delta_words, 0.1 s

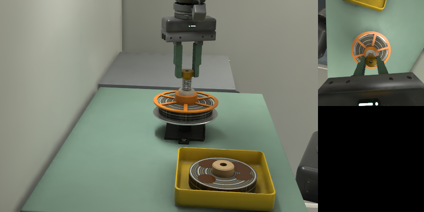R 68 292 1022, 0 100 -1, -97 0 -25, 29. Camera 441, 1 34 94, 100 -2 0

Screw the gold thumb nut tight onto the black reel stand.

R near 1 cw 28 tipright 1 close 5
